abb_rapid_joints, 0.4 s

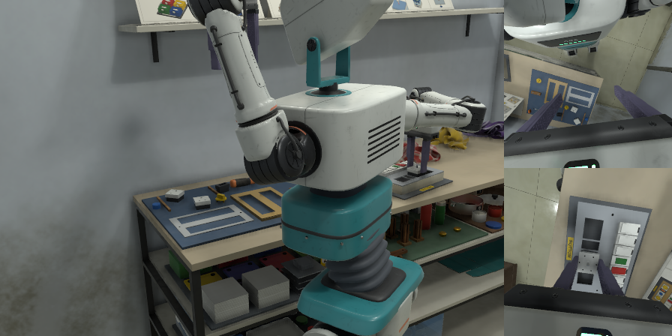R joints 105 124 -99 82 -99 92 -115, 107 -725 71, 0 0 -100, 96 -29 0, 46. L joints 162 9 -113 70 -21 110 -122, 302 37 518, 0 0 -100, 0 100 0, 128. Torso joints 391. Base. Camera -462 960 634, 59 -75 -31, -79 -61 -4
T_ROB_R: MoveAbsJ [105.2,124.3,-99.2,81.5,-99.0,92.0,-115.4], vmax, fine, tool0;
T_ROB_R: g_MoveTo 45.9;
T_ROB_L: MoveAbsJ [162.3,8.6,-113.0,69.9,-20.9,109.5,-121.5], vmax, fine, tool0;
T_ROB_L: g_MoveTo 128.0;
Set_torso [391.5];
Set_base [0.0,0.0,0.0];

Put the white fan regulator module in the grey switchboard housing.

T_ROB_R: MoveAbsJ [107.3,124.4,-102.5,80.9,-99.9,90.3,-115.6], vmax, fine, tool0;
T_ROB_R: g_MoveTo 36.0;
T_ROB_L: MoveAbsJ [162.3,8.5,-113.0,69.8,-20.9,109.5,-121.5], vmax, fine, tool0;
